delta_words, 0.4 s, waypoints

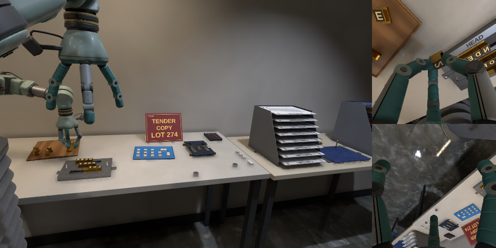R -203 108 443, 0 100 0, -43 0 90, 142, tips 0 -82 147, 71 41 147, -71 41 147. L -540 427 961, 3 100 0, 99 -3 14, 10, tips 0 23 149, 6 -6 146, -6 -6 146. Base. Camera 519, 2 29 96, 100 -6 0

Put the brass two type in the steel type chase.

R right 0 tipaway 0 L right 62 up 1 near 67 tipnear 1 cw 55 tipright 3 close 10t500474487i488515489m511517489
